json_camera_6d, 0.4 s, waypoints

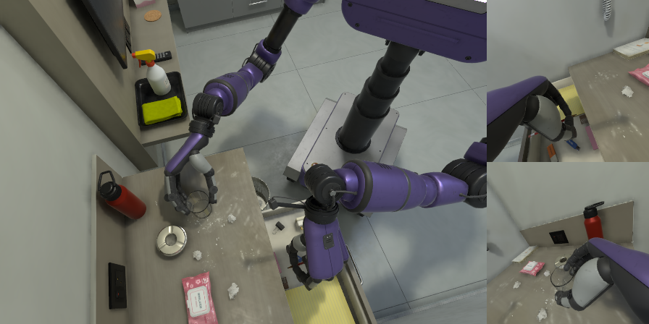R -156 141 941, 34 93 15, -93 36 -11, 69, tips 27 33 218, 37 129 219, 7 128 220, -22 123 213, -48 127 191. L 169 340 883, -24 51 83, -35 -84 42, 0, tips 30 -67 195, 32 -91 197, 12 -79 110, -18 -75 99, -39 -73 89. Camera 1710, -6 -45 -89
{"right": {"position": [-0.156, 0.141, 0.941], "rotation": [0.157, 0.096, -0.983, -0.927, 0.357, -0.114], "gripper": 0.069, "thumb": [0.027, 0.033, 0.218], "index": [0.037, 0.129, 0.219], "middle": [0.007, 0.128, 0.220], "ring": [-0.022, 0.123, 0.213], "little": [-0.048, 0.127, 0.191]}, "left": {"position": [0.169, 0.340, 0.883], "rotation": [-0.905, 0.194, -0.379, -0.354, -0.837, 0.416], "gripper": 0.000, "thumb": [0.030, -0.067, 0.195], "index": [0.032, -0.091, 0.197], "middle": [0.012, -0.079, 0.110], "ring": [-0.018, -0.075, 0.099], "little": [-0.039, -0.073, 0.089]}}

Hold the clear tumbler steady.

{"right": {"position": [-0.156, 0.141, 0.942], "rotation": [0.158, 0.096, -0.983, -0.927, 0.356, -0.114], "gripper": 0.055, "thumb": [0.027, 0.040, 0.217], "index": [0.037, 0.123, 0.218], "middle": [0.007, 0.125, 0.218], "ring": [-0.022, 0.123, 0.213], "little": [-0.048, 0.126, 0.191]}, "left": {"position": [0.165, 0.337, 0.879], "rotation": [-0.905, 0.193, -0.379, -0.354, -0.837, 0.417], "gripper": 0.000, "thumb": [0.030, -0.069, 0.194], "index": [0.032, -0.089, 0.196], "middle": [0.012, -0.078, 0.115], "ring": [-0.018, -0.074, 0.102], "little": [-0.038, -0.072, 0.092]}}
